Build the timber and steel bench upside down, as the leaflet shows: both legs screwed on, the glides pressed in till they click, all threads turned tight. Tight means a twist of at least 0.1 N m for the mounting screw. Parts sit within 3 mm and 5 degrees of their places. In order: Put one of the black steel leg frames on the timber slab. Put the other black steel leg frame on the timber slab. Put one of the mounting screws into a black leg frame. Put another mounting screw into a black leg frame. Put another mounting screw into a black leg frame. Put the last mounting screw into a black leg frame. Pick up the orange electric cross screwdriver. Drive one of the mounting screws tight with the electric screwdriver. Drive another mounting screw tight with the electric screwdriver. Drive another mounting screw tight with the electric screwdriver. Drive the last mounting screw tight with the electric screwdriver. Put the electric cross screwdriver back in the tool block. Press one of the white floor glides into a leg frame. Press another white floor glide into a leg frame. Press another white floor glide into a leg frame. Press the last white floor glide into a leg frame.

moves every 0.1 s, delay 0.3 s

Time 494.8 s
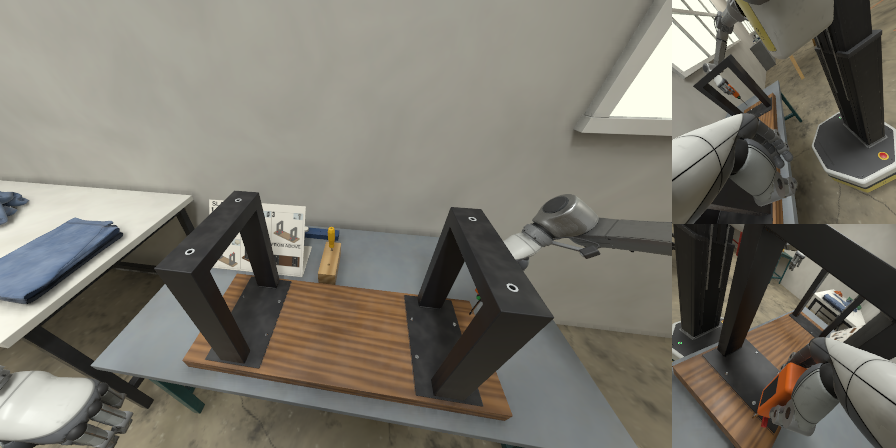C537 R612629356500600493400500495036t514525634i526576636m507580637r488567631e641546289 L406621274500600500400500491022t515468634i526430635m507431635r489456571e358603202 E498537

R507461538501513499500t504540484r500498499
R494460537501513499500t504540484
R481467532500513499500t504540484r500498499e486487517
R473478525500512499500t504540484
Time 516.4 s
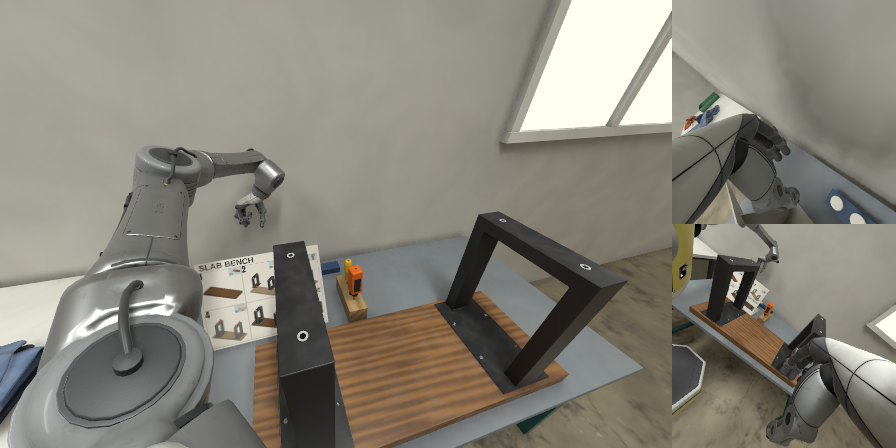C530 R629565209500600500479500598069t512508634i524593635m507593635r488594631e590534118 L436617449500600500597500476047t513481634i526418635m507418635r489457571e426541366 E542531

hold
hold
hold
hold
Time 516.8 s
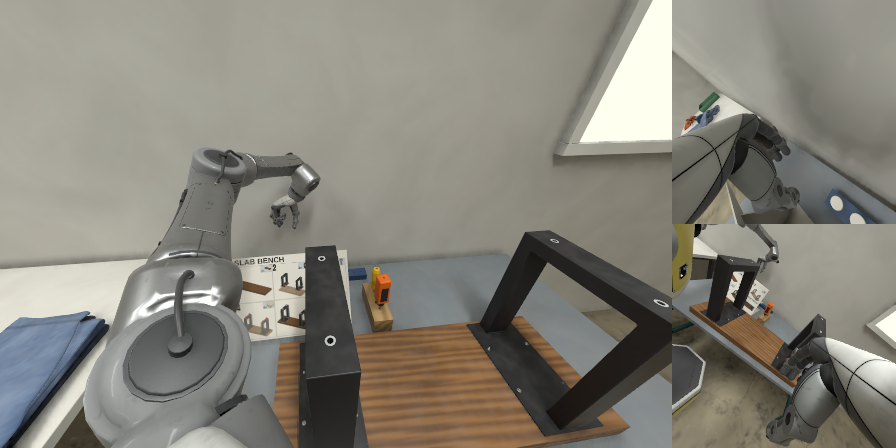C530 R628566201500600500485500599069t512508634i524593635m507593635r488594631e583534112 L449617452500600500596500470047t513481634i526418635m507418635r489457571e434541370 E545530

R499503499e501503501 L499502499e502504501
R499508499e501508501 L499508499e502510501
R500514499e502515501 L500514499e501516501
R500519499e502519500 L500519499e502520501
R500525499e500520500 L500524499e502523501
R499526499e500521500 L500525499e502524501
R499521498e501520500 L499520499e501522501
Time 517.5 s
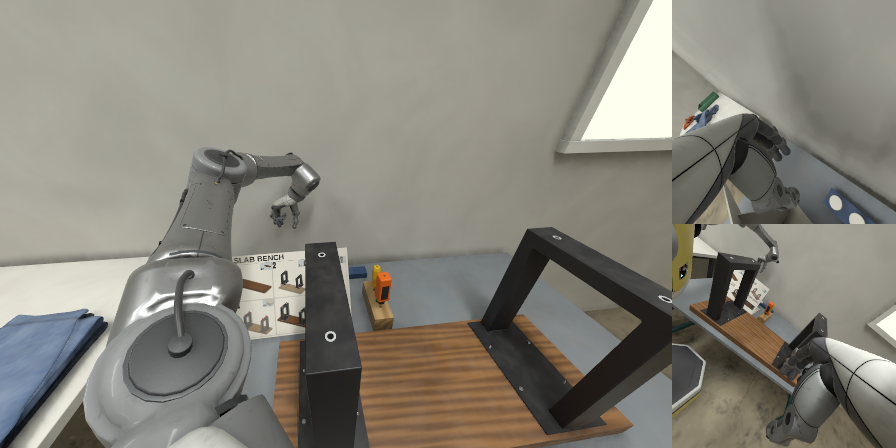C530 R628566201500600500485500599069t512508634i524593635m507593635r488594631e583535112 L449617452500600500596500470047t513481634i526418635m507418635r489457571e434543371 E545530

R499517498e501517501 L499516499e501518500
R500518499e501518501 L499517499e502519500
R500520499e502521501 L500520499e502522500
R500521499e502522501 L500521499e501523500
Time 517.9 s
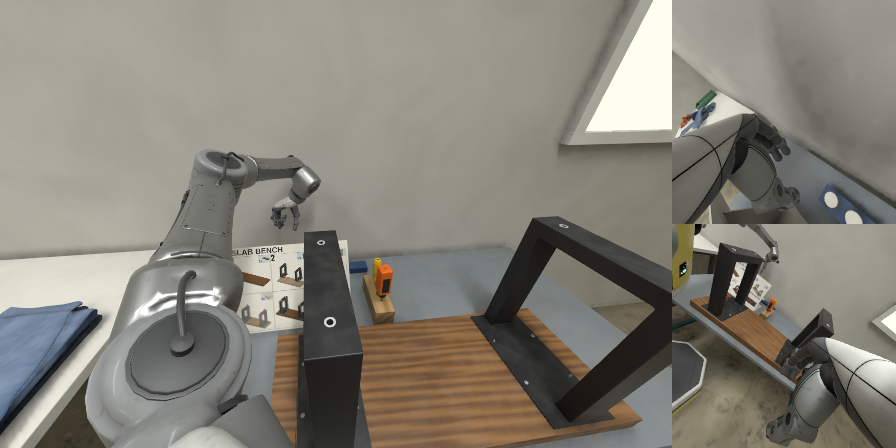C530 R628568201500600500485500599069t512508634i524593635m507593635r488594631e583535112 L449619452500600500596500470047t513481634i526418635m507418635r489457571e434543371 E545530

R499521499e502521501 L500520499e501522500
R499520499e501520501 L499519499e501521500
R499521499e501521501 L499520499e501522501
R500521499e502521501 L499520499e501522501
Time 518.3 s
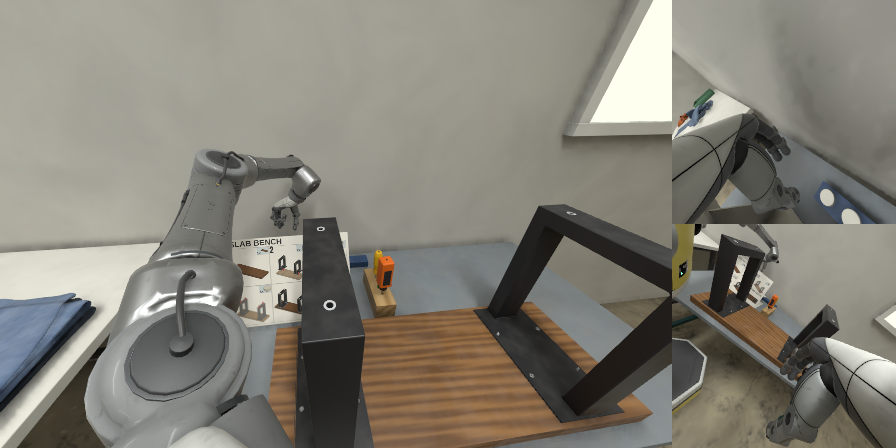C530 R628567201500600500485500599069t512508634i524593635m507593635r488594631e583535112 L449618452500600500596500470047t513481634i526418635m507418635r489457571e434543371 E545530

R500519499e502520501 L500519499e501521501
R500518499e501519501 L500518499e502520501
R499520499e501520501 L499519499e502521500
R499519499e502522501 L499518499e501522500
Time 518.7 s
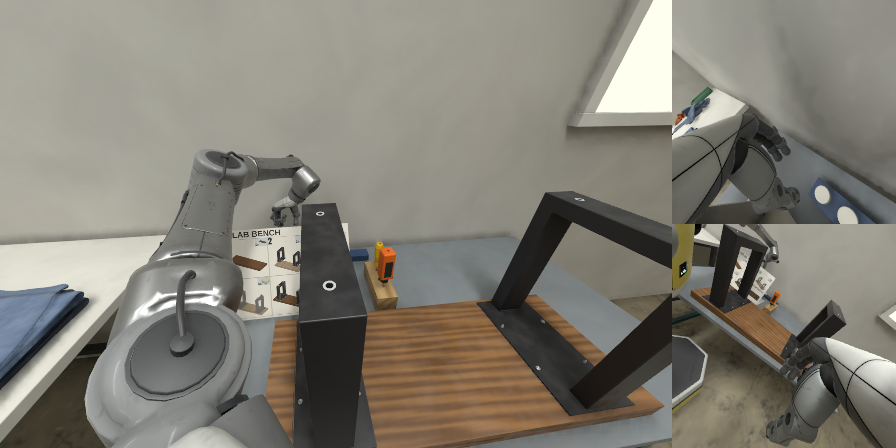C530 R628568201500600500485500599069t512508634i524593635m507593635r488594631e583535112 L449619452500600500596500470047t513481634i526418635m507418635r489457571e434543371 E545530

R499514499e503521501 L500513499e500519500
R500507499e503512501 L500507499e501511500
hold
hold
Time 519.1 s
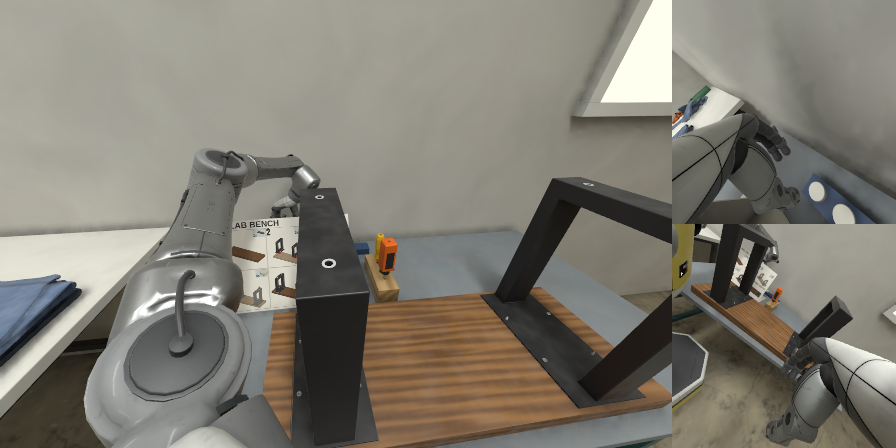C530 R628566201500600500485500599069t512508634i524593635m507593635r488594631e583535112 L449617452500600500596500470047t513481634i526418635m507418635r489457571e434542370 E545530

hold
hold
hold
L500507499500501500500
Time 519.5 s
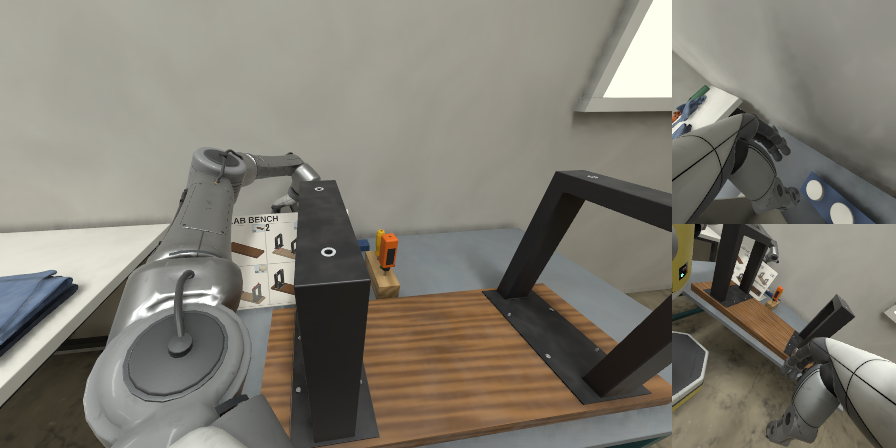C530 R628566201500600500485500599069t512508634i524593635m507593635r488594631e583534112 L449617452500600500596500470047t513481634i526418635m507418635r489457571e434541370 E545530

L500516499499502499500
R499500499 L501525499498502499500
L501530499498503499500
L501533499499503499500
L500532499499503499500
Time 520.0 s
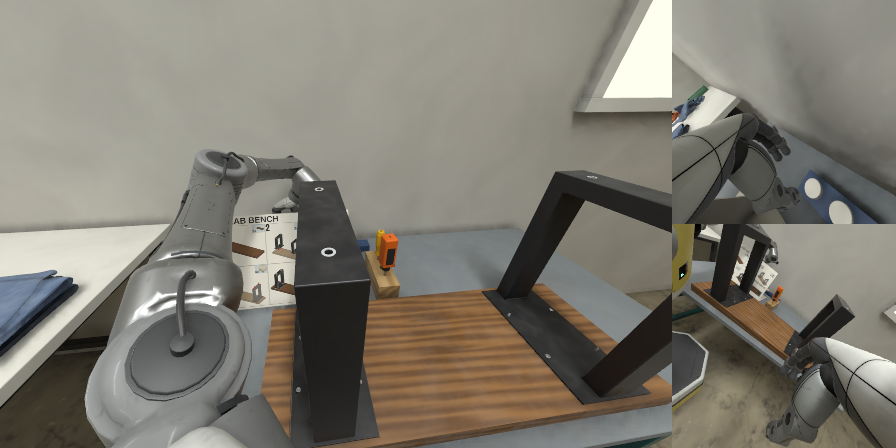C530 R628566201500600500485500599069t512508634i524593635m507593635r488594631e583534113 L449622452501600499595499469047t513481634i526418635m507418635r489457571e435544371 E545530

L500528499499502499500
L500521499
L500514499
L500509499
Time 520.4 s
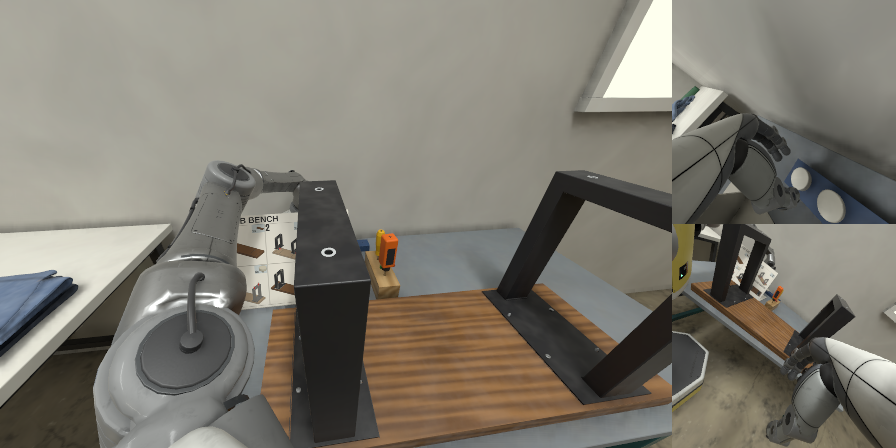C530 R628566201500600500485500599069t512508634i524593635m507593635r488594631e583534112 L449636452502600496594497465047t513481634i526418635m507418635r489456571e437551373 E545530

hold
hold
L500500500
hold
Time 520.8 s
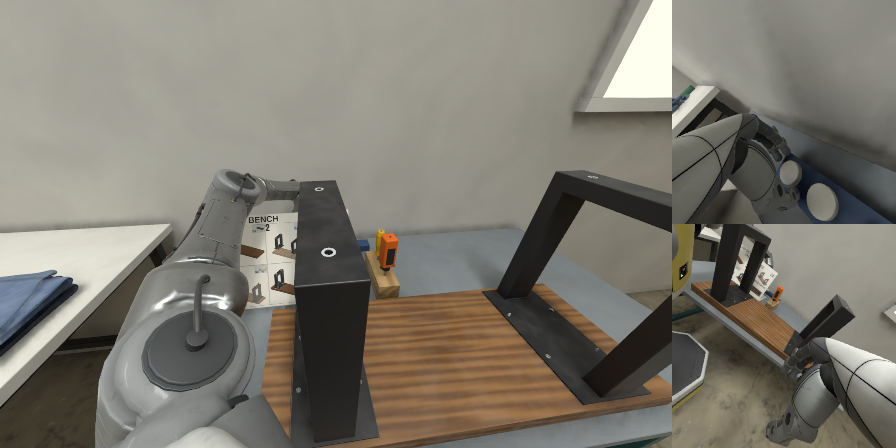C530 R628566201500600500485500599069t512508634i524593635m507593635r488594631e583534112 L449642452502600496593497465047t513481634i526418635m507418635r489457571e438554373 E545530

hold
Lt500497500i500501500m500502500
Lt501494500i500504500m500505500
Lm500505500
Lt501495500i500504500m500505500
Lt501496500i500504500m500505500
Lt501496500i500504500m500505500
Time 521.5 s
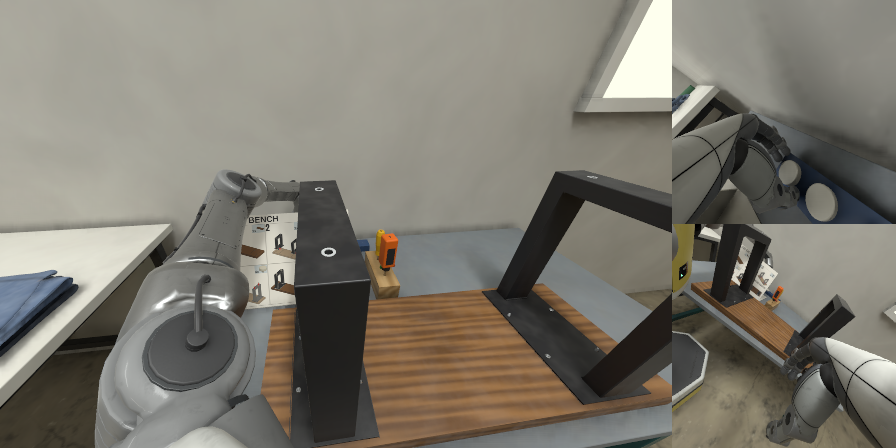C530 R628566201500600500485500599069t512508634i524593635m507593635r488594631e583534112 L450642452502600496594497465041t514477634i526419635m507421635r489457571e438554373 E545530

Lt501496500i500505500m500505500
Lt500501500i500505500m500505500
Li500505500m500502500
L499500499i500505500m500500499
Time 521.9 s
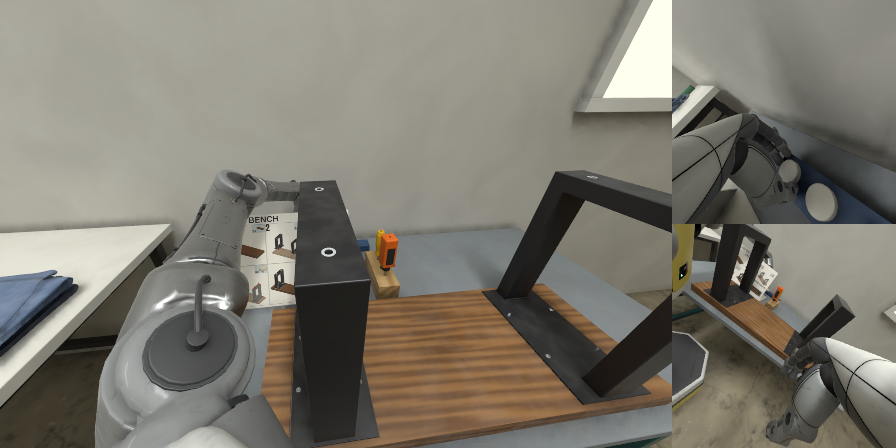C530 R628566201500600500485500599069t512508634i524593635m507593635r488594631e583534113 L450642452502600496593497465032t515473634i526423635m507427635r489457571e438554373 E545530

Li500505500
Li500505500
Li500505500
Lt500497499i500501499
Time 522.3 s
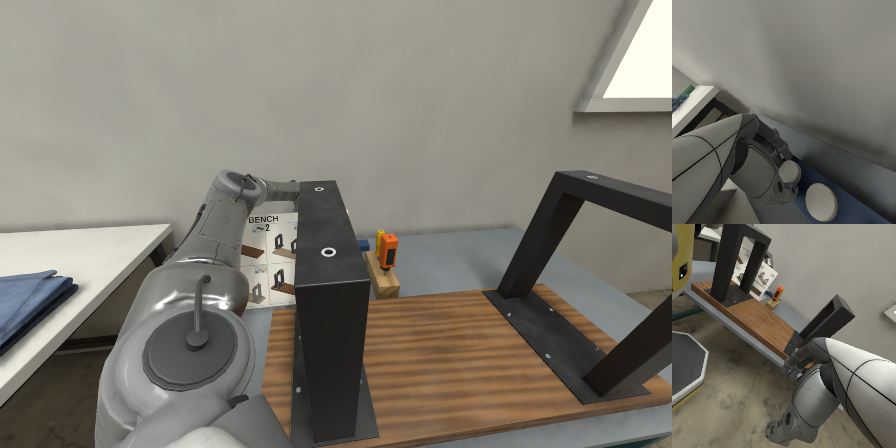C530 R628566201500600500485500599069t512508634i524593635m507593635r488594631e583534112 L450642452502600496593497465030t514475634i526428635m507429635r489457571e438554373 E545530

Lt502482496i499507498m499507498r500500498
Lt504467489i497515495m499514495r500500497
L500499499t505459483i496521492m499518492r500500497
L500497499t504461484i496522492r500500497
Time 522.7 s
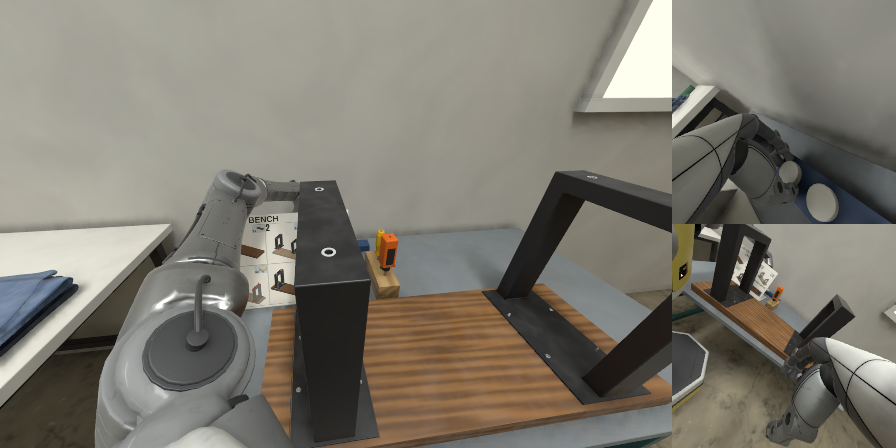C530 R628566201500600500485500599069t512508634i524593635m507593635r488594631e583534113 L450642452502600496594497465028t515474634i526430635m507429635r489457571e438554373 E545530

L499495499t504461483i497523491m499519491r500500497
L499491499t504461483r500500497
L499489499t504461483r500500497
L500485499t504462483r500499497
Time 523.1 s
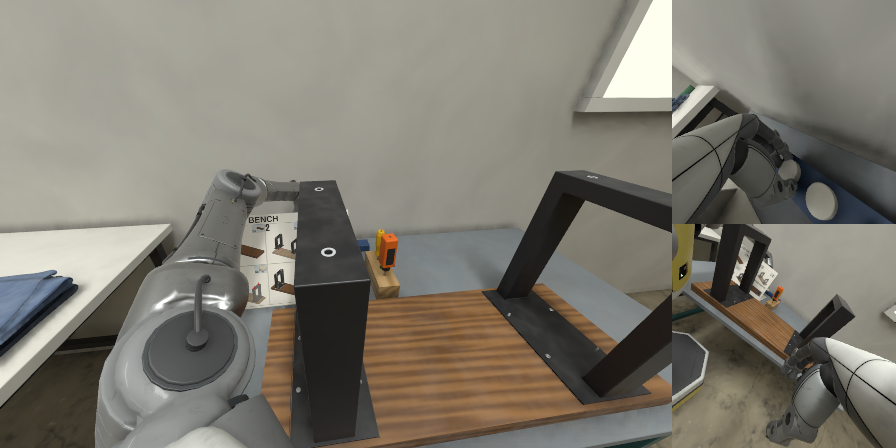C530 R628566201500600500485500599069t512508634i524593635m507593635r488594631e583534112 L450641452502600496593497465024t515470634i525430635m507430634r489456567e438553373 E545530

L500483500t504462483r500499497
L500483500t504462483r500499497
L499486499t504462484r500499498
Lt503462484
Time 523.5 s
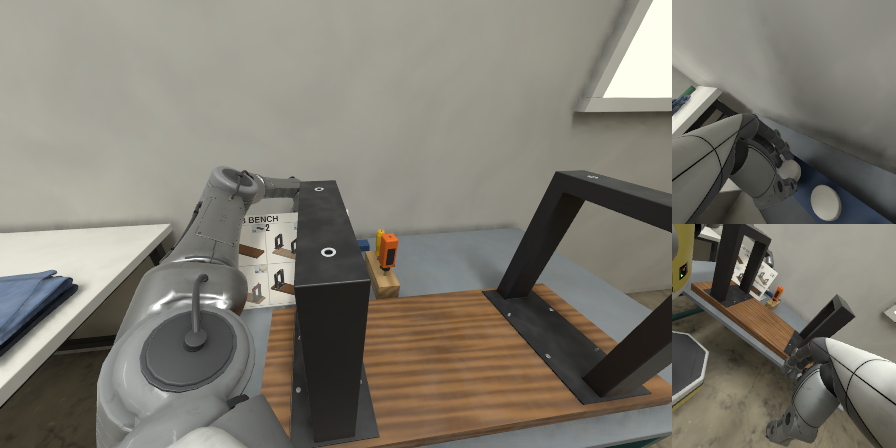C530 R628566201500600500485500599069t512508634i524593635m507593635r488594631e583534112 L450636452502600496593497465023t515470633i527430635m506430634r489456563e437550372 E545530

L500497499t503462484r500498499
L500499499t503462484
Lt503462484
Lt503462484
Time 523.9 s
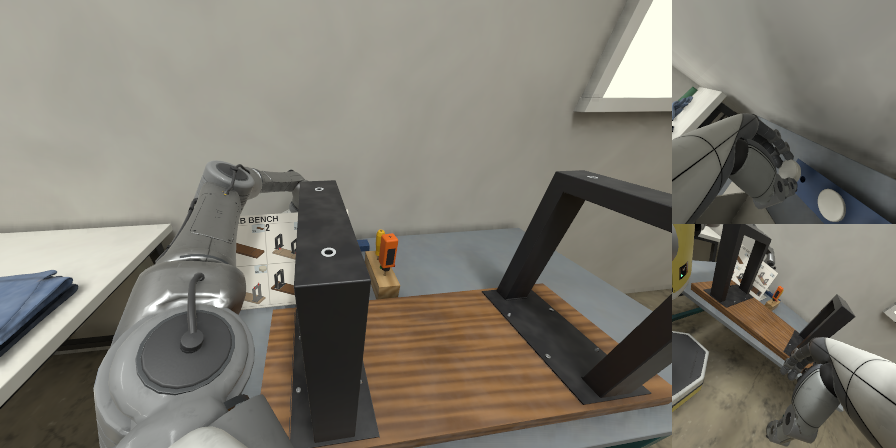C530 R628566201500600500485500599069t512508634i524593635m507593635r488594631e583534112 L450632452502600496593497465023t515470634i527430635m506430634r489454560e436549372 E545530

Lt503462484
Lt503462484
L500499500t503462484
Lt503462484
Lt503462484
Lt503462484i495523491
Lt503462484
L502495498500501500500t503462484
L507488497500503500500t503462484i497524491
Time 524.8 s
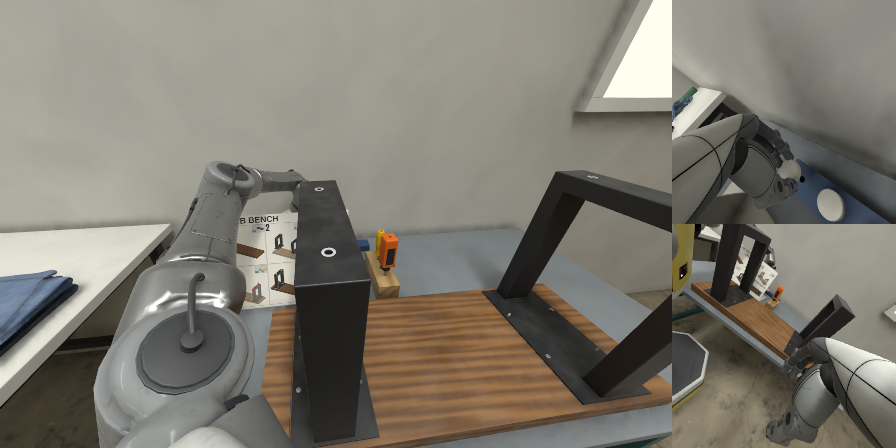C530 R628566201500600500485500599069t512508634i524593635m507593635r488594631e583534112 L450632452502600496593497465023t515470634i527430635m506430634r489453560e436549372 E545530

L513478496500506500500t502462484
L518469495500509500500t502462484
L522462493500511500500t502462484
L524457491500512500500t502462484
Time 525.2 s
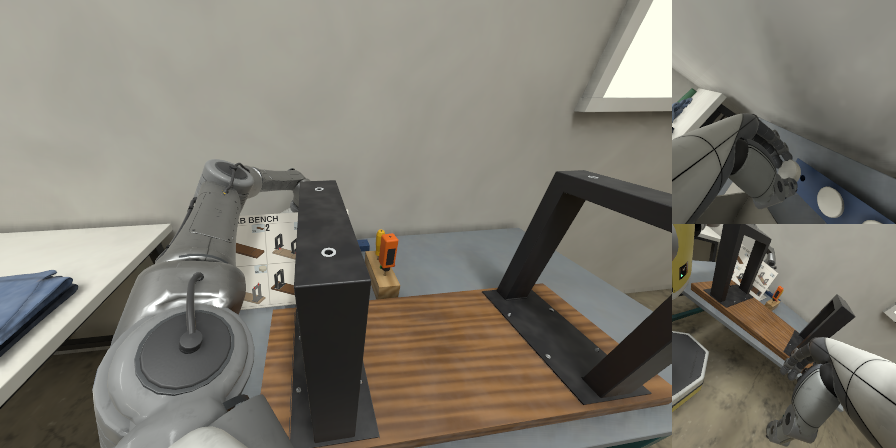C530 R628566201500600500485500599069t512508634i524593635m507593635r488594631e583534112 L452629451502600496592497462023t515470634i525430636m506431634r489453560e435546371 E545530

L524454489500513500500t502462484
L522453488500513500500t502462484
L521452486500514500500t501462484
L519452485499514500500t501462484
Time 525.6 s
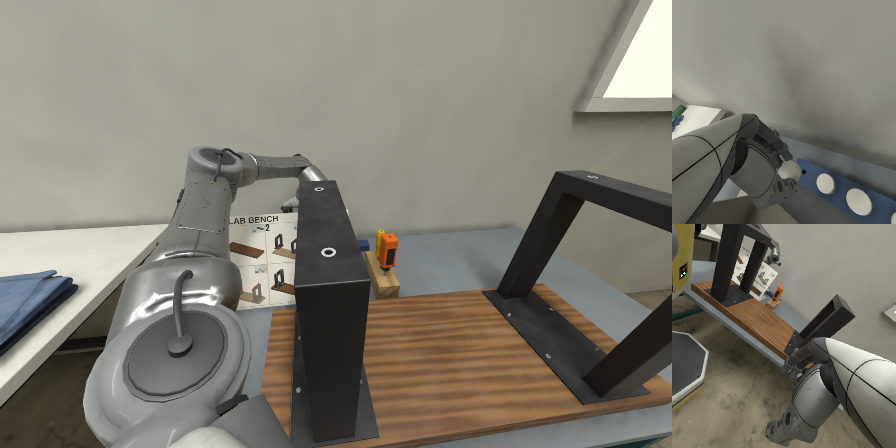C530 R628566201500600500485500599069t512508634i524593635m507593635r488594631e583534112 L461613448501600496585497447023t515470634i525430636m506431634r489453560e431537369 E545530

L517452482499515500500t501462484
L516453480500515500500t501462484
L514454478500515500500t501462484e489484489
L512454476499516501500t501462484
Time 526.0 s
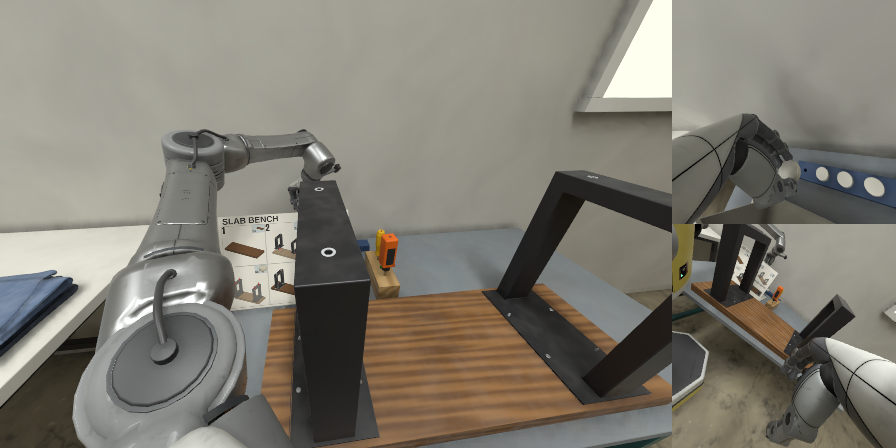C530 R628566201500600500485500599069t512508634i524593635m507593635r488594631e583534112 L470592442500600496572497430023t515470634i525430636m506431634r489453560e426530365 E545530

L511455473499516501500t500462484
L510456470499516500500t500462484
L508459467499517500500t500462484
L507460465499517500500t500462484
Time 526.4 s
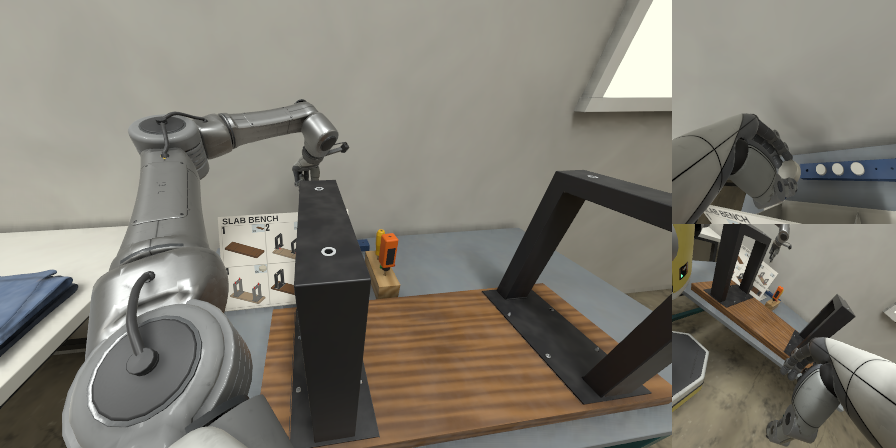C530 R628565201500600500485500599069t512508634i524593635m507593635r488594631e583534113 L476572433498600497553498416023t515470634i525430636m506431634r489453560e420523359 E545530

L507462463500517500500t500462484
L507464461500518500500t500462484
L506467459499518500500t499462484
L505469456498517500500t499462484
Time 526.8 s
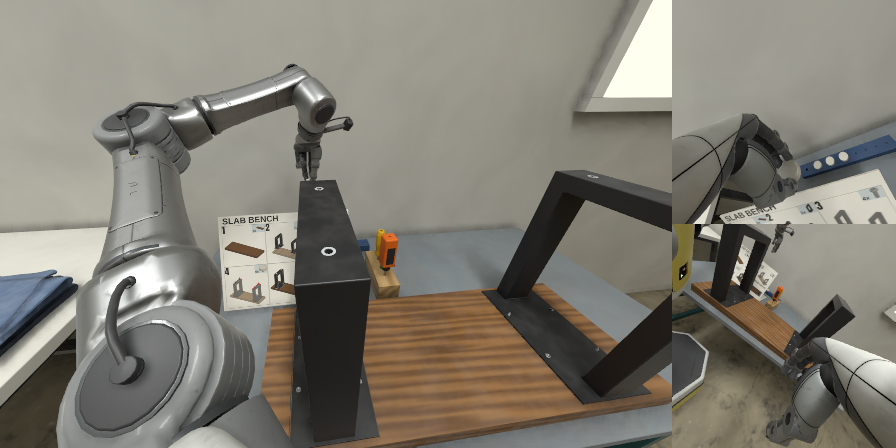C530 R628565201500600500485500599069t512508634i524593635m507593635r488594631e583534113 L480555419497600498531499405023t515470634i525430636m506431634r489453560e413521354 E545530

L506471455499518500500t499462484
L506474454499518500500t499462484
L506477452499518501500t499462484
L507479451499518501500t499462484
